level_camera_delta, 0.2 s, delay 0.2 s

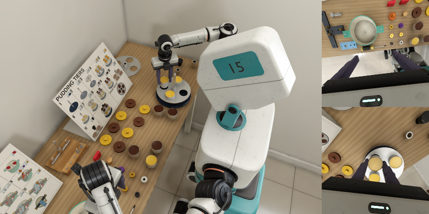R 25 1030 948, 0 100 0, 96 0 29, 52. L -157 862 240, 0 100 0, 38 0 92, 128. Base. Camera 1123, 0 80 60, 100 -1 0

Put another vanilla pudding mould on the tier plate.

R499524499500500500490 L500500500 B500500500
